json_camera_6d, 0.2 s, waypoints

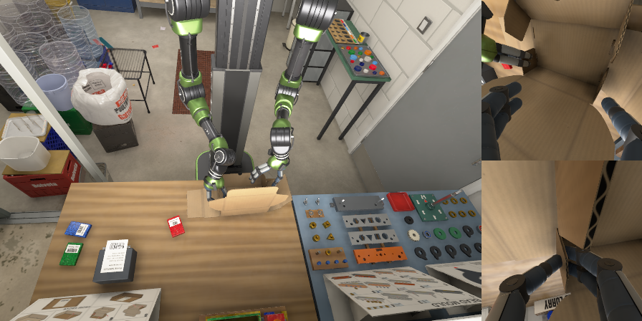R -97 196 1072, 17 87 46, 97 -24 9, 0, tips 0 -7 145, 12 8 147, -12 8 146. L 101 94 1029, -50 75 43, 82 25 51, 106, tips 0 62 145, 12 -60 146, -12 -60 147. Base. Camera 1853, 12 -55 -82
{"right": {"position": [-0.097, 0.196, 1.072], "rotation": [-0.184, -0.435, 0.881, 0.968, -0.237, 0.085], "gripper": 0.000, "thumb": [0.000, -0.007, 0.145], "index": [0.012, 0.008, 0.147], "middle": [-0.012, 0.008, 0.146]}, "left": {"position": [0.101, 0.094, 1.029], "rotation": [-0.277, -0.611, 0.742, 0.824, 0.247, 0.511], "gripper": 0.106, "thumb": [0.000, 0.062, 0.145], "index": [0.012, -0.060, 0.146], "middle": [-0.012, -0.060, 0.147]}, "base": [0.000, 0.000, 0.000]}

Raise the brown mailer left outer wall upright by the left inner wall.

{"right": {"position": [-0.098, 0.197, 1.076], "rotation": [-0.184, -0.440, 0.879, 0.968, -0.237, 0.084], "gripper": 0.000, "thumb": [0.000, 0.003, 0.140], "index": [0.012, -0.003, 0.142], "middle": [-0.012, -0.001, 0.143]}, "left": {"position": [0.164, 0.076, 1.030], "rotation": [-0.447, -0.602, 0.662, 0.735, 0.174, 0.655], "gripper": 0.105, "thumb": [0.000, 0.061, 0.146], "index": [0.012, -0.061, 0.146], "middle": [-0.012, -0.061, 0.146]}, "base": [0.000, 0.000, 0.000]}
